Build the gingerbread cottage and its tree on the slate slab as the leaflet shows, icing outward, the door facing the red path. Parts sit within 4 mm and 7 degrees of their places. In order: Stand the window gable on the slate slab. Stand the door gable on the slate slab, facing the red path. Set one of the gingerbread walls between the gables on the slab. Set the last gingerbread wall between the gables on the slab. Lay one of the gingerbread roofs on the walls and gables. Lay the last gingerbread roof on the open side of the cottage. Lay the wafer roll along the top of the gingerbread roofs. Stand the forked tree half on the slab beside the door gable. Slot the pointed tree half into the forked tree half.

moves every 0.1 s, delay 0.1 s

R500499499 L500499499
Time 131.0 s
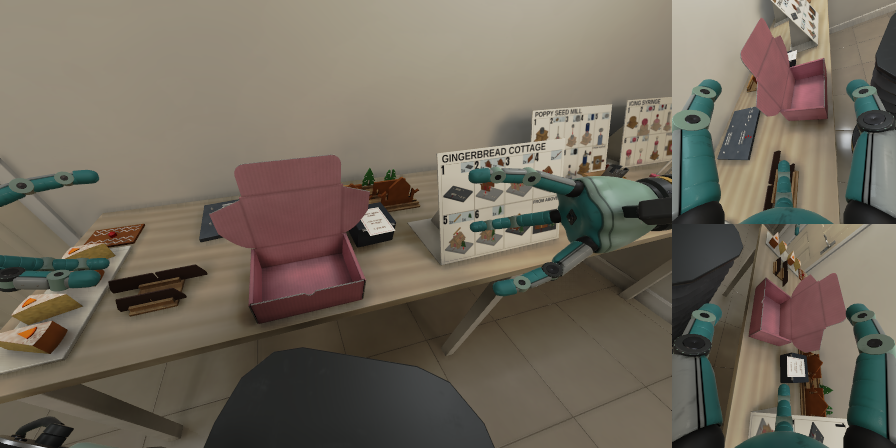C540 R556553309411542520505466594142t500418647i571541647m429541647e640577258 L421552302573539555561496421142t500582647i571459647m429459647e370597254 E509540

E509500
E533500
E567500
E602499
E628499
E641499
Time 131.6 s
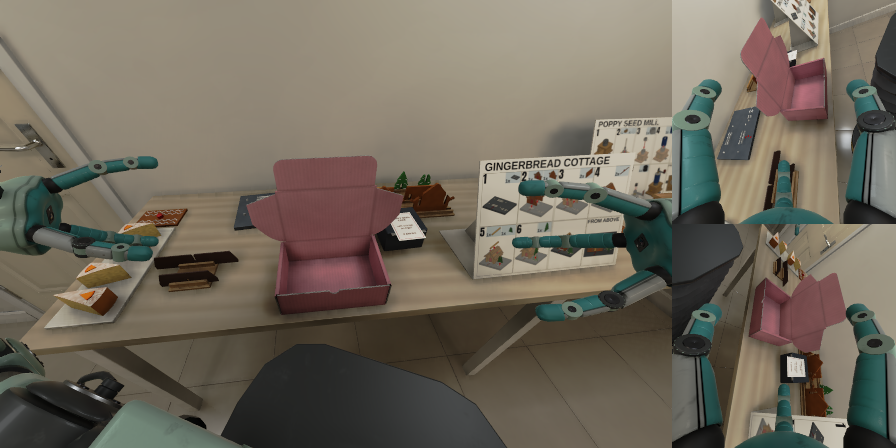C540 R571553297417542537523466591142t500418647i571541647m429541647e643577230 L437552317583540540545496411142t500582647i571459647m429459647e378597280 E520540

E638499
E619499
E587500
hold
hold
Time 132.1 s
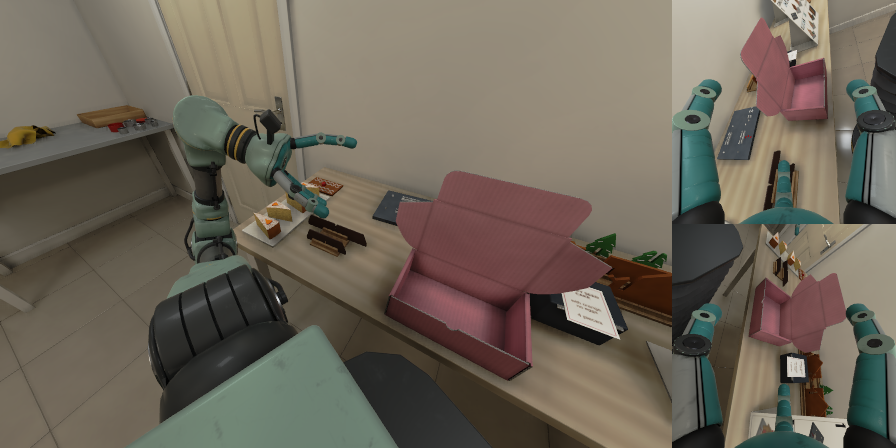C540 R599553239459542581576466556142t500418647i571541647m429541647e613577142 L508553339589540479478496402142t500582647i571459647m429459647e438597348 E559540

hold
hold
hold
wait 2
R499498499 L499497499
R499493499e500495500 L499493499e500494500
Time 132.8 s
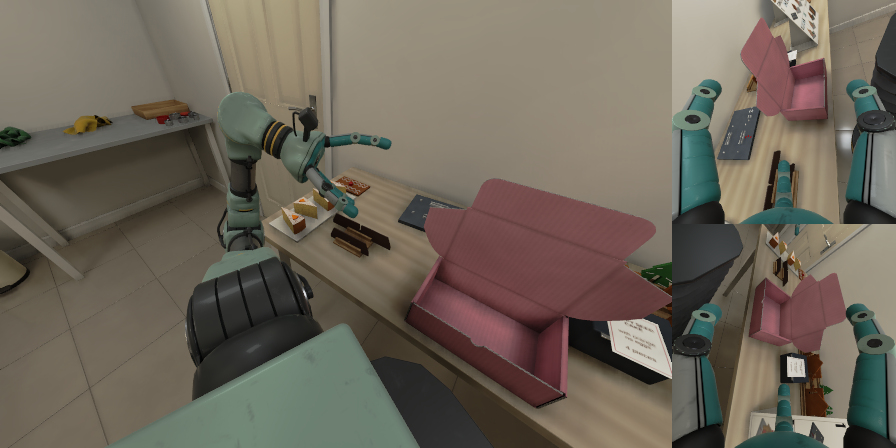C540 R599553234463542583578466552142t500418647i571541647m429541647e609577136 L513553339588540474473496404142t500582647i571459647m429459647e444597351 E562540

R499486499e500488500 L499486499e500488500
R499478499e500479500 L499479499e500480500
R499472499e501475501 L499472499e500474502
R499470499e502473502 L499469499e500471503
R499471499e502474502 L500470499e500472502
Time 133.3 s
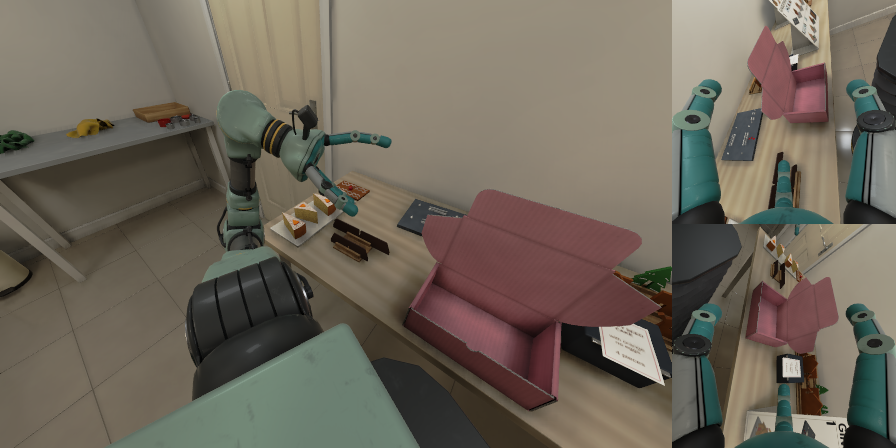C540 R599552234463542583578466552142t500418647i571541647m429541647e609576136 L513551339588540474473496404142t500582647i571459647m429459647e444595351 E562540

R500472499e501475502 L500472499e500473501
R500473499e500475501 L499473499e500474500
R499473499e500474501 L499473498e500474500
R499474499e500475500 L499473498e500475500
R499474498e500475500 L499474499e500475500
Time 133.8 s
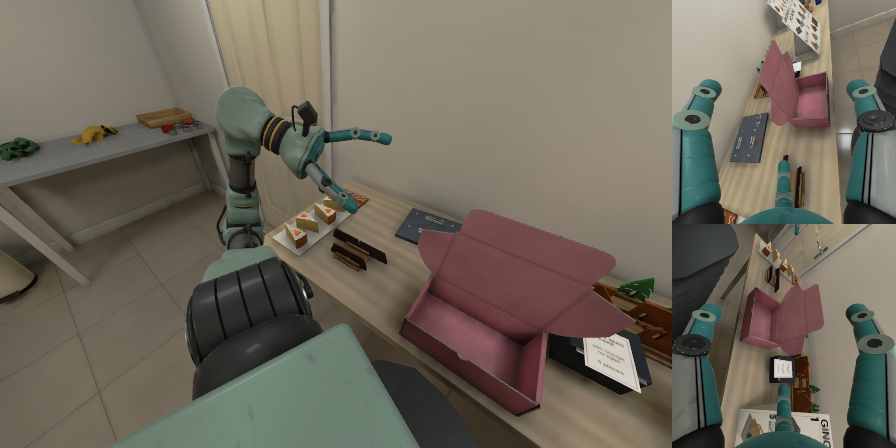C540 R599551234463542583578466552142t500418647i571541647m429541647e609576137 L513551338588540474473496404142t500582647i571459647m429459647e444595352 E562540

R499474498e500476500 L499474499e500476500
R499475499e500476500 L499475499e500477499
R499474499e500475501 L499474499e501476499
R499473499e500474501 L499473499e500474500
R499473499e500474501 L499473499e500474500
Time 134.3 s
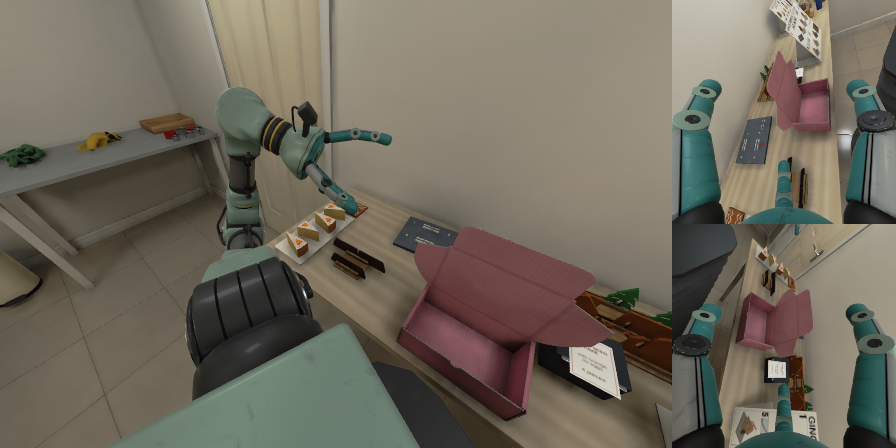C540 R599552234463542583578466552142t500418647i571541647m429541647e609577137 L513551339588540474473496404142t500582647i571459647m429459647e444596352 E562540

R499478499e498477499 L499478499e500479497
R499485499e498483498 L499485499e500486496
hold
hold
hold
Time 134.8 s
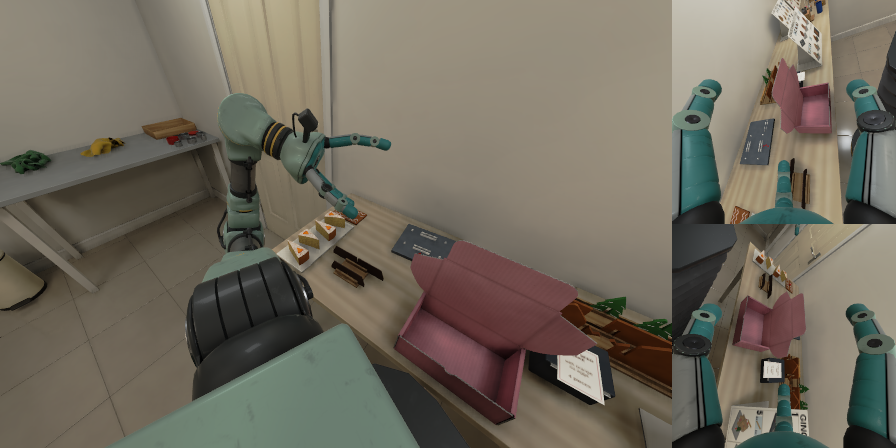C540 R599554234463542583578466552142t500418647i571541647m429541647e609577136 L513553339588540474473496404142t500582647i571459647m429459647e444597350 E562540

hold
hold
hold
R499493494499501500500 L499497499t500492500i493504500m507504500
R499487487497503500500 L499495499t500488500i489506500m511506500
R500485472494507500500 L500492499t500489500i490506500m510506500
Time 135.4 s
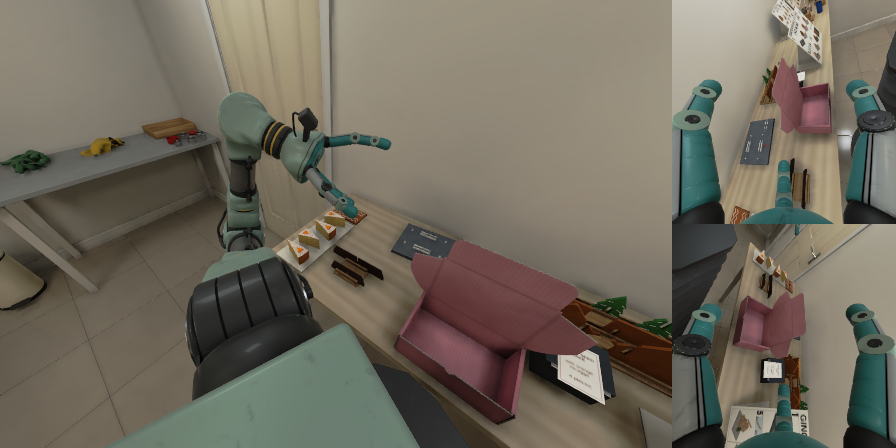C540 R599553233463543583579466552142t500418647i571541647m429541647e609575135 L513552339588540474473496404138t500577647i567461647m433461647e444597351 E562540

R500487459491510500500 L500491500t500491500i491505500m509505500
R503492452488514501500 L502490502500499500500t500494500i490506500m510506500
R505495451487516502500 L504490504t500495500i490506500m510506500
R507497456488518503500 L507491507501498501500t500495500i491505500m509506500
R507498460489519503500 L510493510501498502500t500493500i490506500m510506500
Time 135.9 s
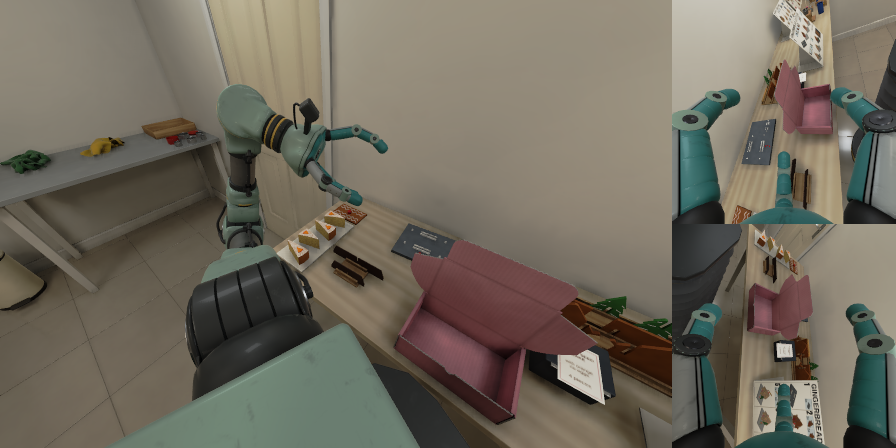C540 R601549216478555581587475541142t500418647i571541647m429541647e598564118 L515549340588540475474496403105t500564647i551471647m449471647e444593353 E562540

R506498463491520503500 L512495513501497502500t500492500i490506500m510506500
R504499465491520504500 L512496514501497502500t500492500i490506500m510505500
R500499466493519504500e432441460 L511497513501497501500t500492500i490506500m510506500
R496498468494518504500 L510497512501497501500t500491500i490506500m511506500
R493498466497519504500 L509497511t500492500i489506500m511506500
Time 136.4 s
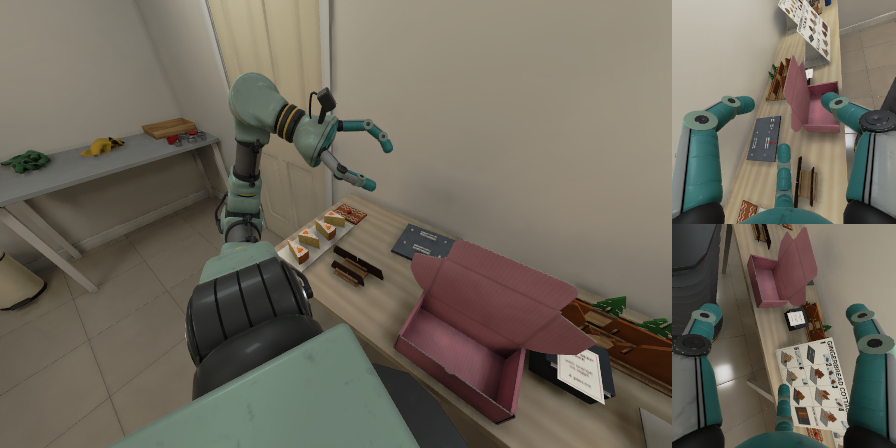C540 R604549201497565576597484517142t500418647i571541647m429541647e573543101 L520548346588543479478497403075t500552647i537479647m463479647e444588355 E562540

R490498465498520505500 L508497511500498501500t500489500i489506500m511506500
R488499463499522506500 L508497510500498501500t500488500i489506500m511506500
R486499461500522506500 L508497509t500488500i495503500m505503500
R486499458501521506500 L507497507t500487500i495503500m505503500
R486499455502520506500 L506497506501499500500t500487500i496502500
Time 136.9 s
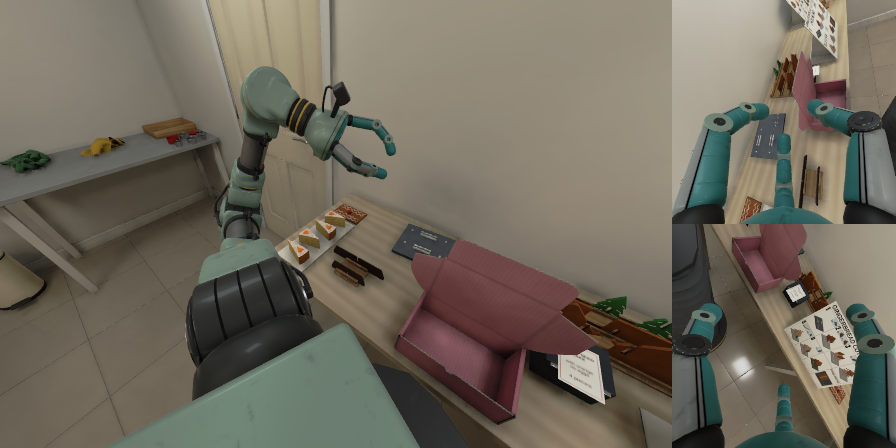C540 R601549185516567573599492486142t500418647i571541647m429541647e543533094 L524547351588544481481496402043t500535647i523486647m477487647e444584356 E562540

R489499456502517505500 L505497505t500496499i493504498m507504498
R492499459502514504500 L504498504t500499499i498501499m502501499
R495499468502510503500 L503498503500499501500t500495498i495503498m505503498
R497499476502507502500 L502498502t500488496i489506495m511506495
R498500486501504501500 L501498501t500483494i483510491m517510491
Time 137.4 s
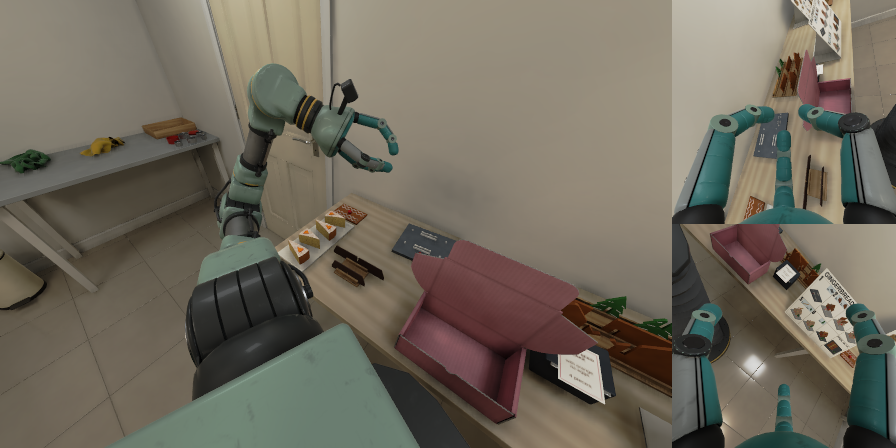C540 R598549169528565570593499464142t500418647i571541647m429541647e524535094 L526546353588545482482497402027t500524646i517490645m483490645e444582357 E562540

Lt500501502i505497502m495497502
L500499500
hold
hold
hold
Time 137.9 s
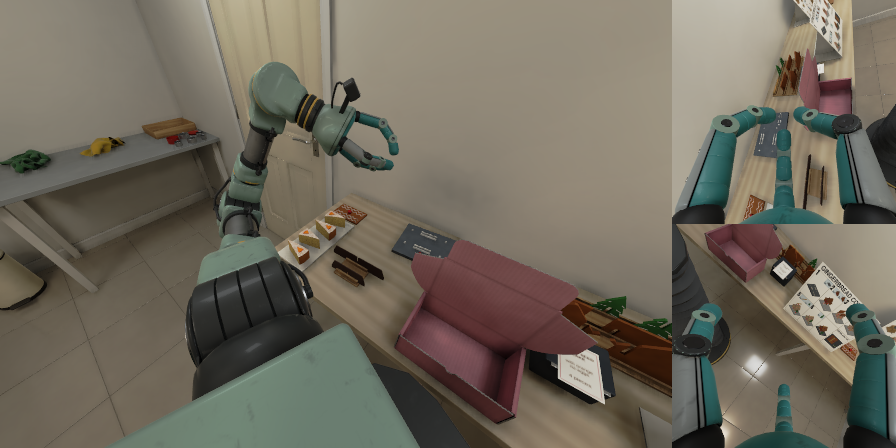C540 R598549166529565570592500462142t500418647i571541647m429541647e523535094 L527546353588545483482497402028t500522647i519489646m481489646e444582357 E562540

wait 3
R499498499 L498498498
hold
hold
L499498499
hold
